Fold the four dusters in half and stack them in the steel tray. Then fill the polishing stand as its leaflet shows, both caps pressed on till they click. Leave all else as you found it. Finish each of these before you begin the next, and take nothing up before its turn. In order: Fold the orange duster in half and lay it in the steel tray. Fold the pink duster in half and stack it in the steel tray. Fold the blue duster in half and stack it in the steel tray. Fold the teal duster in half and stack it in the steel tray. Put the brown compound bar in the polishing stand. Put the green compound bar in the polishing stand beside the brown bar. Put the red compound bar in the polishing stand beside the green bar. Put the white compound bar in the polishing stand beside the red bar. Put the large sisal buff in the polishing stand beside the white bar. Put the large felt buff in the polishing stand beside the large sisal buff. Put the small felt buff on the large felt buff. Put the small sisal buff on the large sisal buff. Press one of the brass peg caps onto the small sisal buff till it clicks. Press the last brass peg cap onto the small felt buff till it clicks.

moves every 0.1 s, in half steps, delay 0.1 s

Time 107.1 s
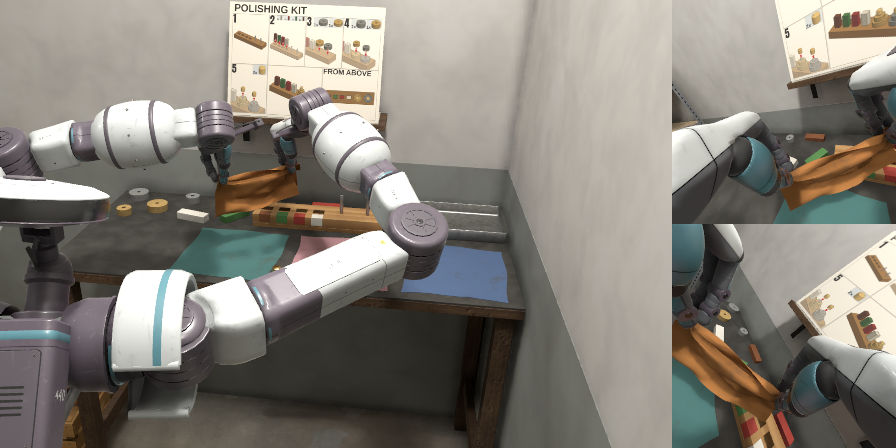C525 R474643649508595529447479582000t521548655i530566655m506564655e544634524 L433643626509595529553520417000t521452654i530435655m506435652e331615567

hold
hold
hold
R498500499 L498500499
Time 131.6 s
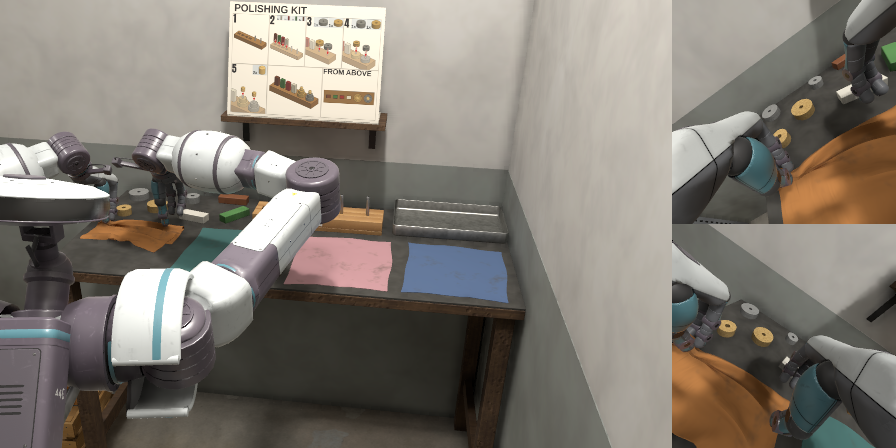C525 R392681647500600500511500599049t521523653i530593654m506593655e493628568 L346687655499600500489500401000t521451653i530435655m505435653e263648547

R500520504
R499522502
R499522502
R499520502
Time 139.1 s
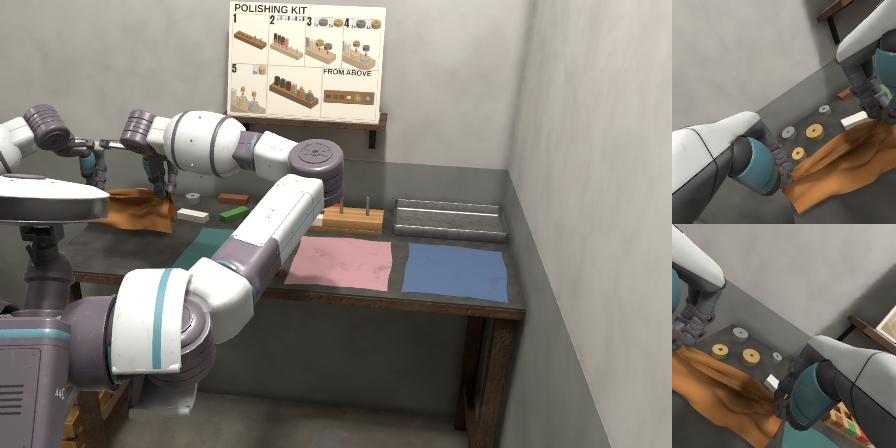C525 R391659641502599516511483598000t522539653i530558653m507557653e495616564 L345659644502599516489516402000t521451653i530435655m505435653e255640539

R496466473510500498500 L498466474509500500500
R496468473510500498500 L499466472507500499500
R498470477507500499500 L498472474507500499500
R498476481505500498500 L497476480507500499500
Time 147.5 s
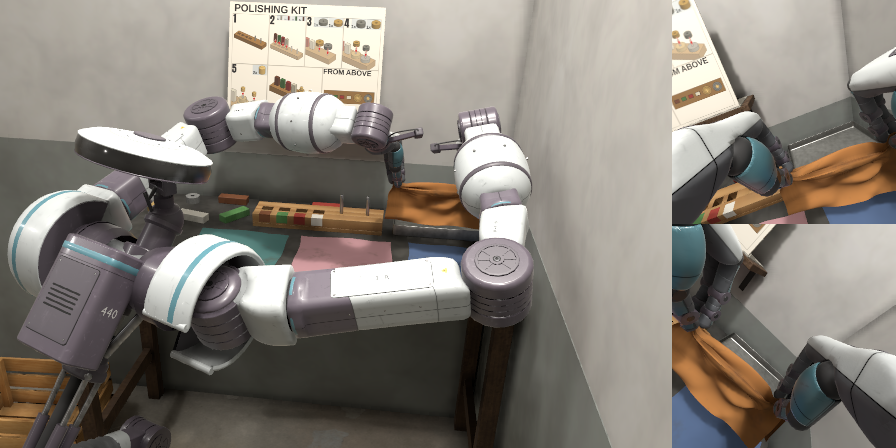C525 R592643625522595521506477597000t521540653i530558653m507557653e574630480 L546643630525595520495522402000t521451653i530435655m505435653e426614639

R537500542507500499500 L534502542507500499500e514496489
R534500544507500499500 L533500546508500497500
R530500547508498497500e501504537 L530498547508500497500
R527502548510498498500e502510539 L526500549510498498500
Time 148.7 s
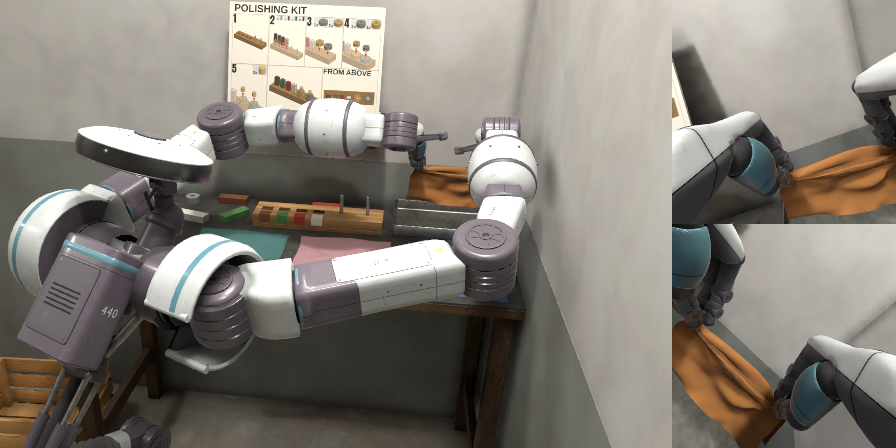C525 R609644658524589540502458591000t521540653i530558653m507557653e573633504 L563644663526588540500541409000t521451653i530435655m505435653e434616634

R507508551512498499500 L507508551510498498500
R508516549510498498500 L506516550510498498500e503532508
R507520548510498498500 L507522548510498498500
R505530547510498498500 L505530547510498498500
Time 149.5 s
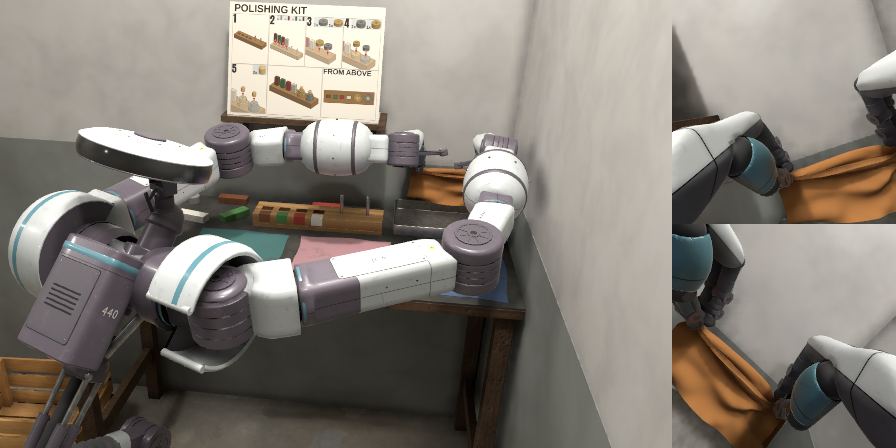C525 R612654679523582553498446584000t521540653i530558653m507557653e571640520 L566654684526581552503553415000t521451653i530435655m505435653e436630637

R499516515 L502516514
R502510505503500499500 L501508507503500499500
R501502503
hold
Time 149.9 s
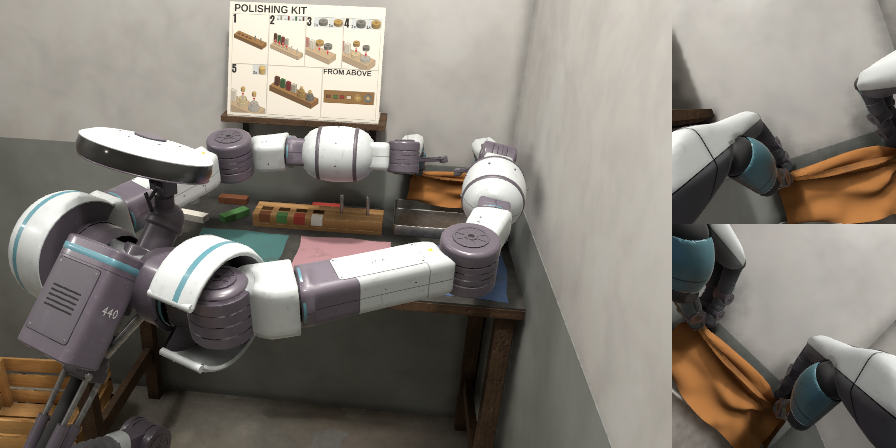C525 R613657682523580555497444583000t521540653i530558653m507557653e571643523 L566657687526580555504556417000t521451653i530435655m505435653e437633637

hold
hold
hold
hold
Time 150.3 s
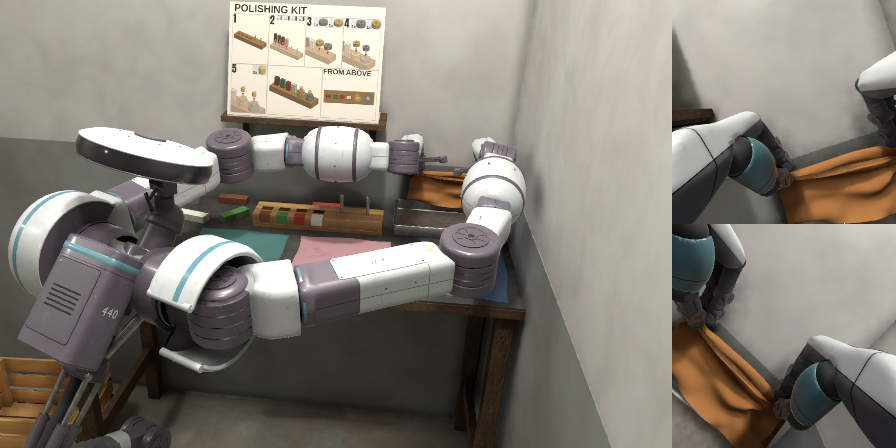C525 R613657682523580555497444583000t521540653i530558653m507557653e571644523 L566657687526580555504556417000t521451653i530435655m505435653e437633637

hold
hold
hold
R498506499 L499506497
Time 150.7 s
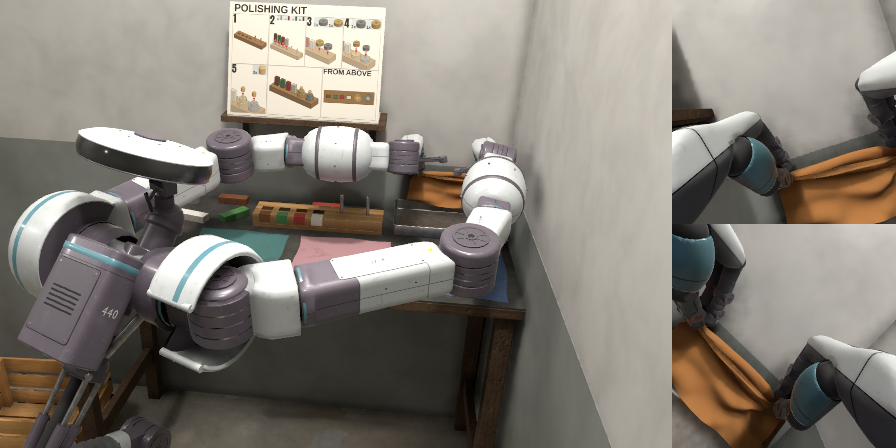C525 R613657682523580555497444583000t521540653i530558653m507557653e571644523 L566657687526580555504556417000t521451653i530435655m505435653e437633637

R499510497 L499512497
R500518496 L497518496
R499520493 L499522493
R497520487 L498522486
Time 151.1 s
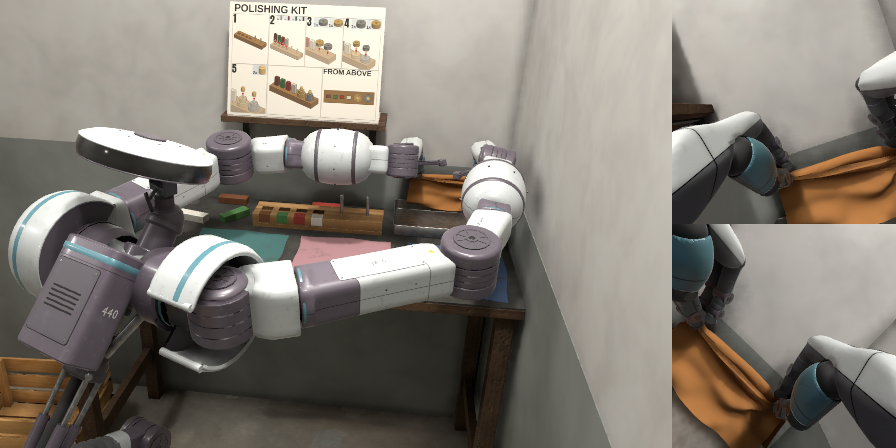C525 R612660681523580555497444583000t521540653i530558653m507557653e571644522 L566660687526579555504556417000t521451653i530435655m505435653e437634638

R498518483497500501500 L498518477497500501500
R498518479 L497516471
R497514476497502501500 L498516470496500500500e500500500
R497518476496502500500 L497516471496500500500
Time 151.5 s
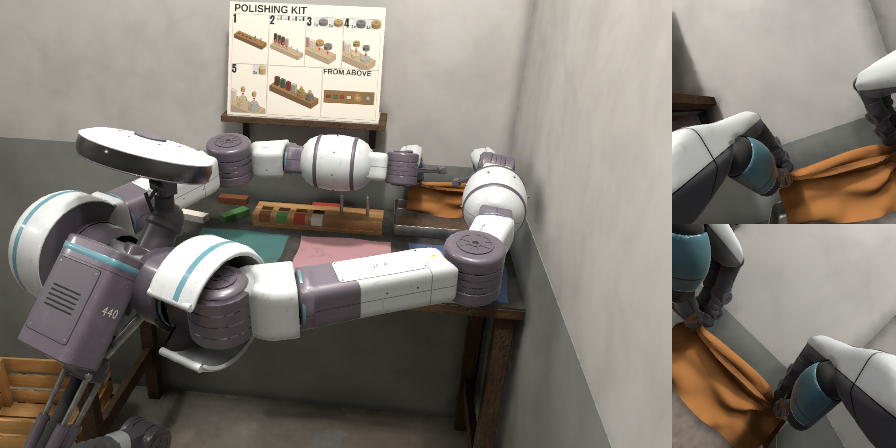C525 R612664677523581554498445583000t521540653i530558653m507557653e572645518 L565664682526580554504554416000t521451653i530435655m505435653e436637638

R497518476493500501500e505504482 L496516473495500502500
R498518477493500501500 L498520474493502501500
R498518479493500501500 L499520475493502501500
R496520478493502501500 L497520476493502501500
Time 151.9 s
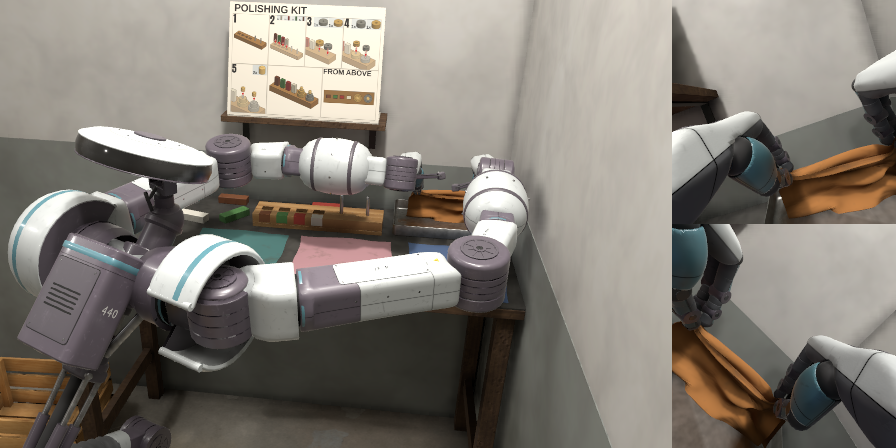C525 R611668672523583550499449586000t521540653i530558653m507557653e573645513 L565668675527583550503551414000t521451653i530435655m505435653e436637639

R498520477493502501500 L497520476493502501500
R498520477493502501500 L497520476493502501500
R498522479492502503500 L498522477492502503500
R498522479490502502500 L498524479490502502500
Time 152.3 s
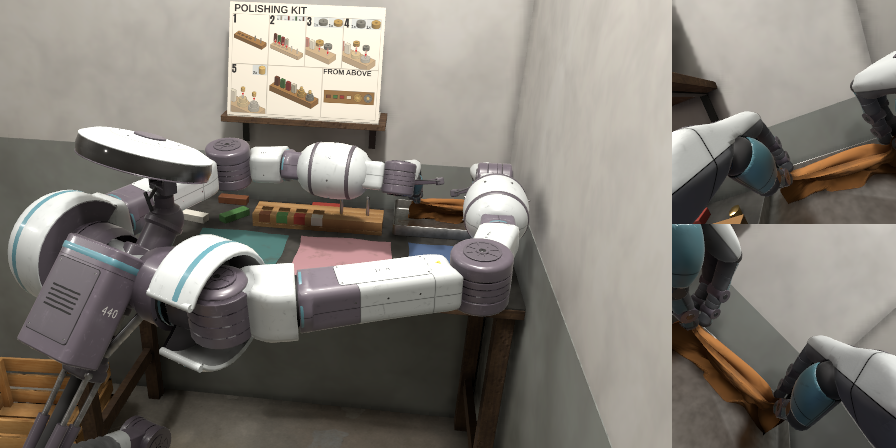C525 R611673667524586545500453588000t521540653i530558653m507557653e574645509 L564672670527585545502546411000t521451653i530435655m505435653e435640640

R498522479491500500500 L498524479490502502500e499506502
R498522479491502500500 L498522479490502502500
R496522478490502502500 L498520479490502502500
R497518480487502503500 L497520480488502501500
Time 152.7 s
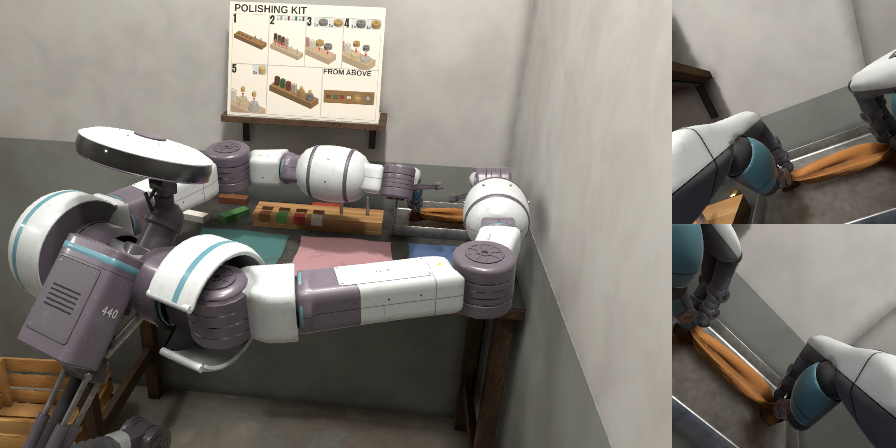C525 R610678662524589539502459591000t521540653i530558653m507557653e574644506 L564677665526588539500540408000t521451653i530435655m505435653e435642640

R499516484488502501500 L498516483488502501500
R499512488491502500500 L499512488493502501500
R498508490495502502500 L499508493495502502500
L500504496
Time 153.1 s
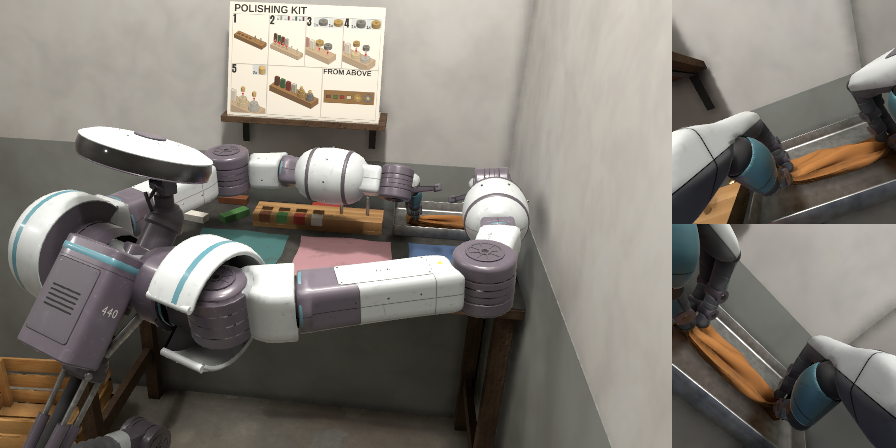C525 R610681658523592532503466594000t521540653i530558653m507557653e574643505 L563681661526591532498534406000t521451653i530435655m505435653e435644641

hold
R500500500
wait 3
R500496500t502516495i499492496m500499498 L498498499t502481493i499512495m501501499
R499494497t501506498i500507501m499511501 L499496497t501497497i499499499m500492501
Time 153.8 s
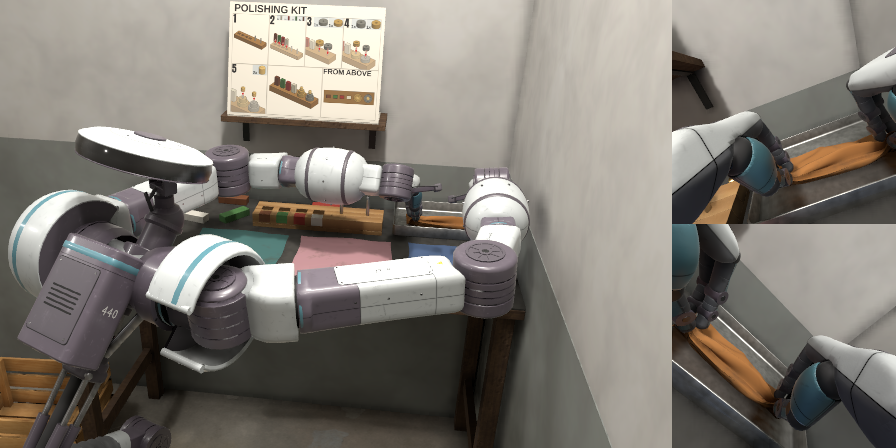C525 R609681658523592532504466594000t521540653i530558653m507557653e574643505 L563681661526591531498533406000t521451653i530435655m505435653e435645641

Rt500494500i500521502m499523502 Lt501514500i500480502m500482502
Rt500488501i501524502m499527502 Lt501520500i499483499m500482501
Rt500486502i501521501 Lt501521501i500480499m500485501
Rt500492501i500512500 Lt500511500i500491498m500493500
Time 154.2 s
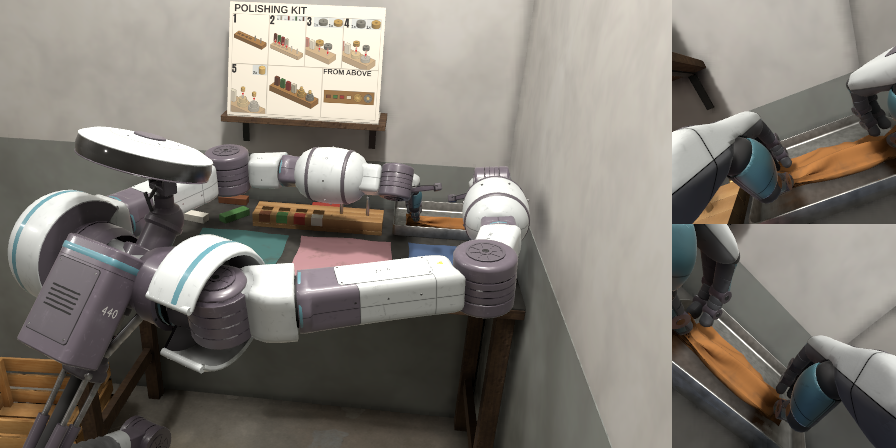C525 R609680657523592532504466594019t521537652i529575655m506578655e574643505 L563681661526591531498533406020t522461653i530422656m506419654e435645641

Li500495500m500498500
hold
hold
Lt500499500i500501500
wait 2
R500494500498500499500e500504504 L498494499
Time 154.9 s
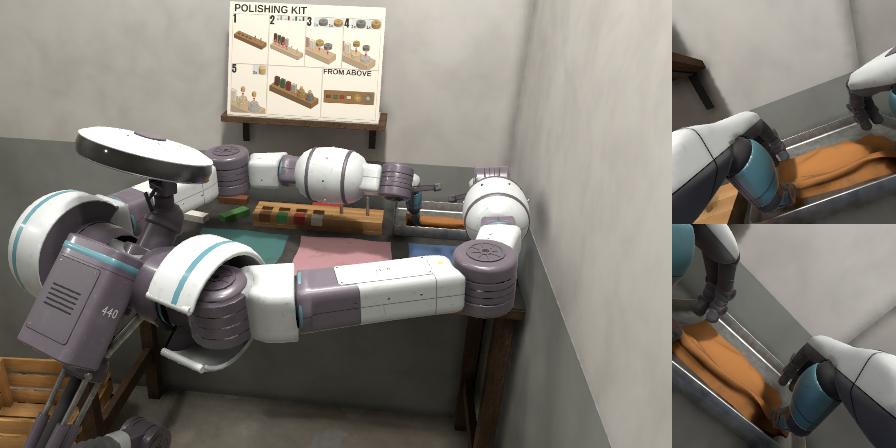C525 R609680658523592532504466594038t522529653i530587655m505587655e574643505 L563681661526591531498533406037t522471653i530413654m506413654e435645641

R499488497 L498488499498500499500
R498482495496500500500 L498480499496502498500
R499476493493500501500 L499474497494502499500
R499468493491502500500 L500468496491502500500e497480501
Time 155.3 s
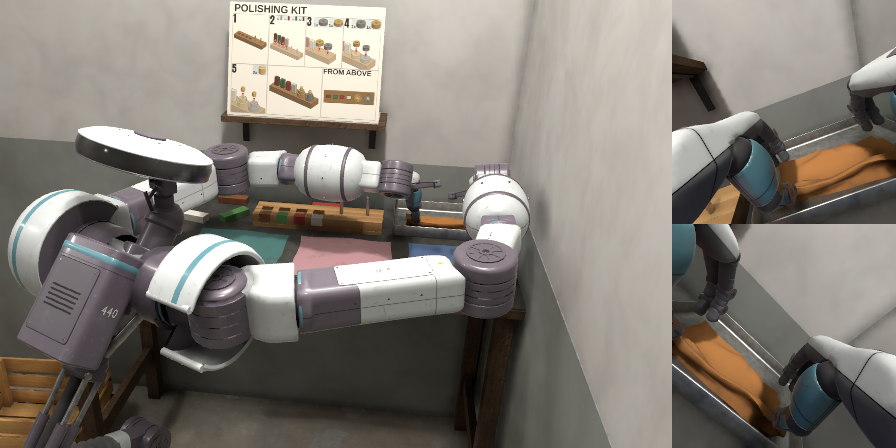C525 R609678657523592530504468595038t522529653i530587655m505587655e574642505 L563678660527592530498532405037t522471653i530413654m506413654e434644641

R500466491488502501500 L500464496488504501500
R500464491483504502500 L499462497483504502500
R498462495479504502500 L499464497480504503500
R497464496477504502500 L498464495479506502500
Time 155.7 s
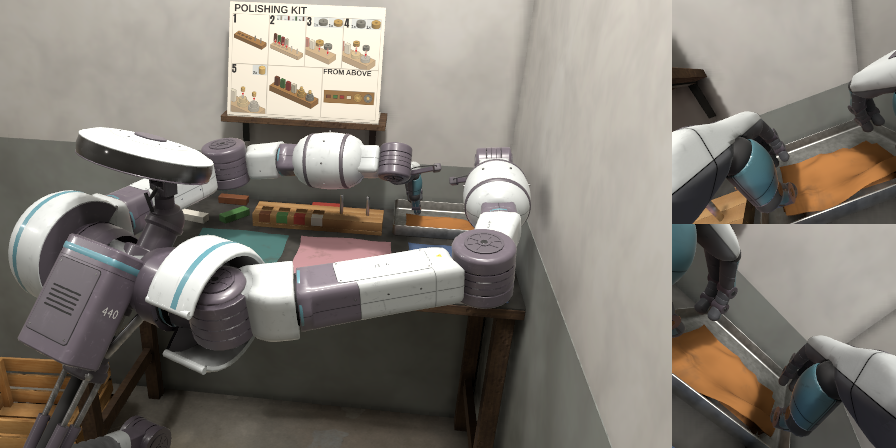C525 R609671655523595522506477597038t522529653i529587655m505587655e574637507 L563671659526594521495523403037t522471653i530413654m506413654e433640641

R498466495477506502500 L497464496479506502500
R498468495479506501500 L499468497479506501500
R498470495483504502500 L500472496482504500500e504486497
R500480496486502502500 L499480497486502502500e502486496
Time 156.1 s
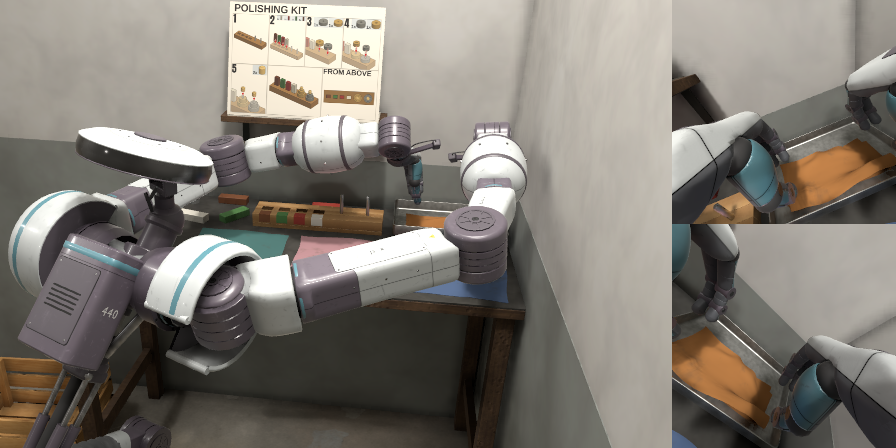C525 R609664653522597505510492599038t522529653i529587655m505587655e571630515 L562664658525597505491507401037t522471653i530413654m506413654e433638641

R501484498491502500500 L501486498490502502500
R500494500496502500500 L501494498
R500498500
hold
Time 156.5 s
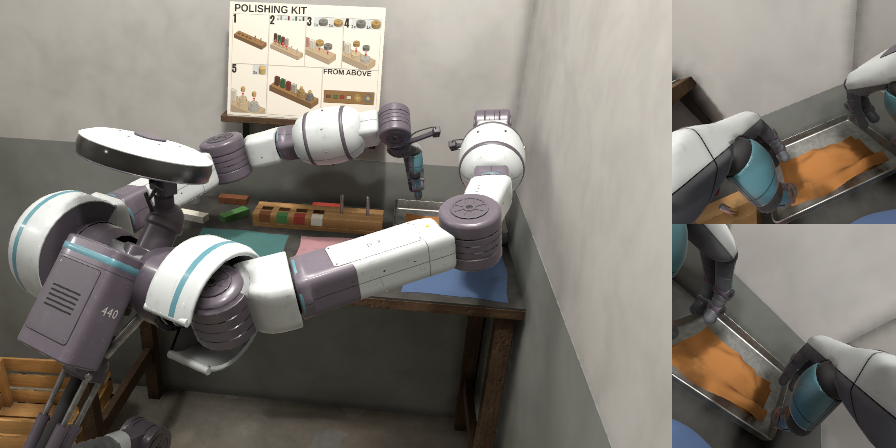C525 R609660652521598498511500599038t522529653i529587655m505587655e569626519 L562660657524597497489500401037t522471653i530413654m506413654e434636640

hold
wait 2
R501502503
hold
hold
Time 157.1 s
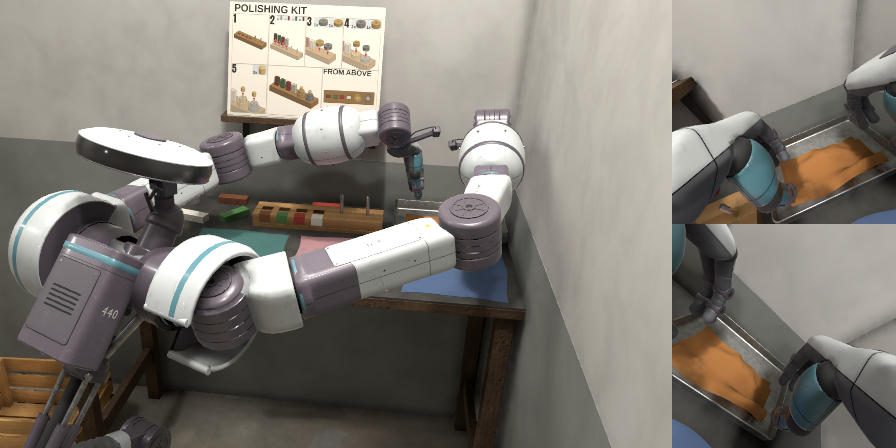C525 R609661652521598498511500599038t522529653i529587655m505587655e569626520 L562660657524597497489500401037t522471653i530413654m506413654e434636640

hold
R494498490i500501500 L493498492t499503500i500497500m500497500
R485496481499500502500t500496500i500504500m500504500 L484496483501500503500t499505500i500496500m500496500
R474492471 L475494474i500496500
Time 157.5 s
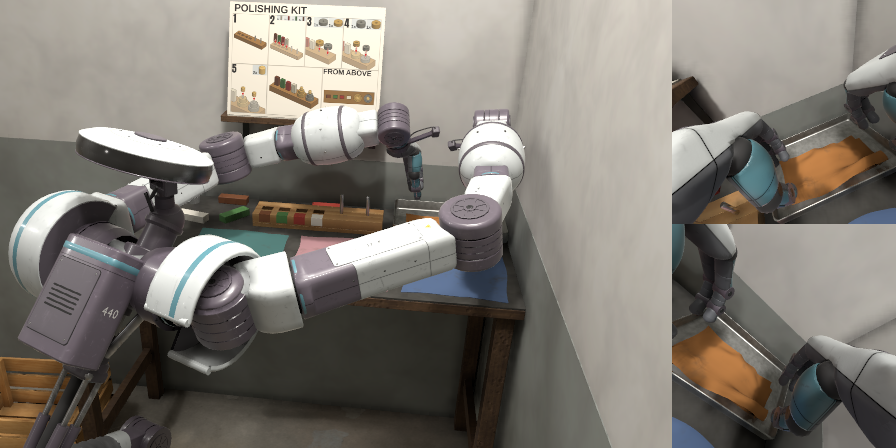C525 R608661651521598498511500599038t522528653i530587655m505587655e569626519 L561660656524597497489500401039t522472653i530412654m506412654e433636641

R465490464501498503500 L469492464501502503500
R458490456500500504500e512504450 L458492458500502504500e479494514
R452492453499500506500e510506449 L451494455501500507500e477490513
R450494454e508504450 L450496454500500509500e474478511
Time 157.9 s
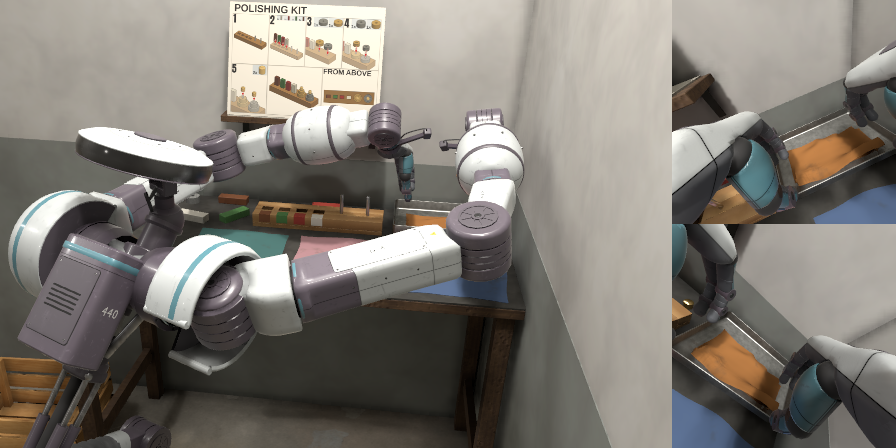C525 R600659643519598498511500599046t521525653i530591655m505591655e571626510 L553659648522598498489501401046t521475653i530409654m506409654e429635643

R449496456500500504500 L450496457e468454510
R448496457499500506500 L449496458499500506500e460436509
R447498459499500506500 L444498460500500509500e462448508
R445502463499500506500 L442500464e468474510
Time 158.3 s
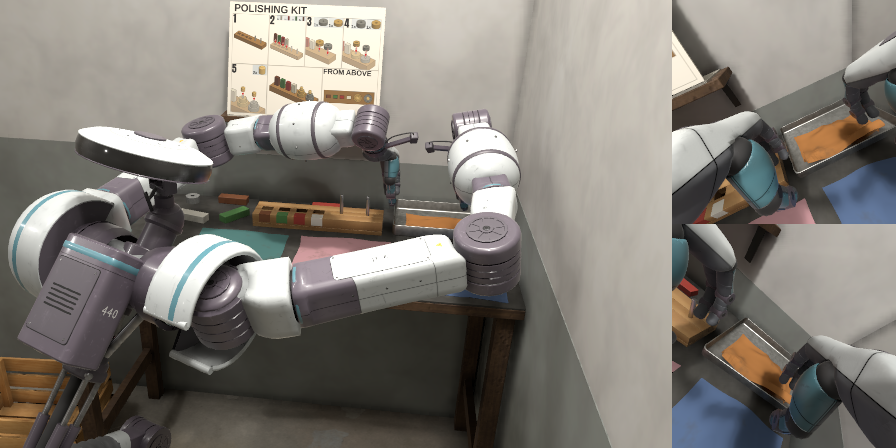C525 R588658633516599498511500599046t521525653i530591655m505591655e573627499 L542658639518598499489501401046t521475653i530409654m506409654e422627646

R443504466499500506500 L443502466499500506500e461470511
R438506468499500506500 L438506468498500508500e459460510
R434506466499500506500 L433506468498500508500e457470509
R431508469501500507500 L430508466499500506500e460486513
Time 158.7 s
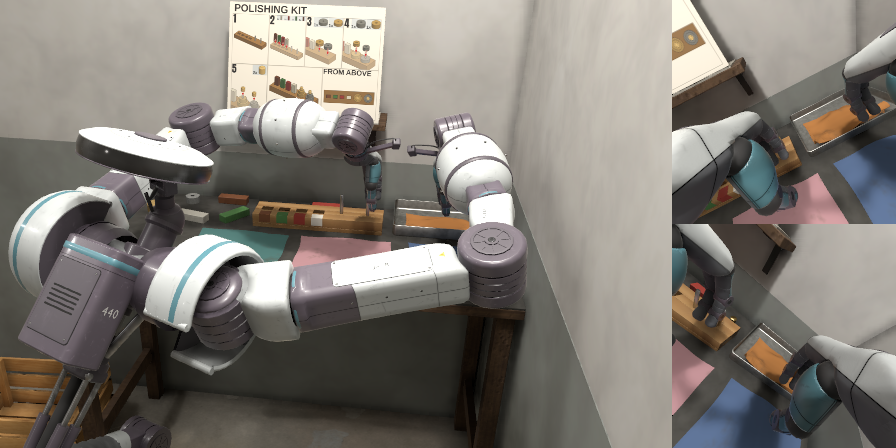C525 R575659626512599498511500599046t521525653i530591655m505591655e573628491 L529659632514599500489501401046t521475653i530409654m506409654e413620648

R430516471499500506500 L429516468499500506500e460500516
R431518472499500506500 L431516472499500506500e463490510
R433520472499500506500 L433520472498500508500e457468505
R435520473499500506500 L433520472498500508500e458468503
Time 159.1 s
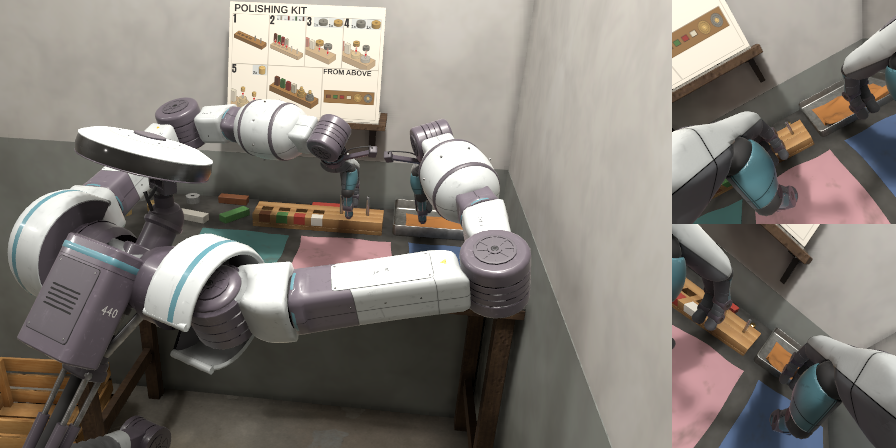C525 R560662620508600499511500599046t521525653i530591655m505591655e573629485 L514662625510599500489501401046t521475653i530409654m506409654e404618651

R437522474499500506500 L435520473499500506500e465490507
R443524480501500507500 L441524479499500506500e471500508
R448526482 L447526482501500507500
R455528482500498504500 L454528481501500507500
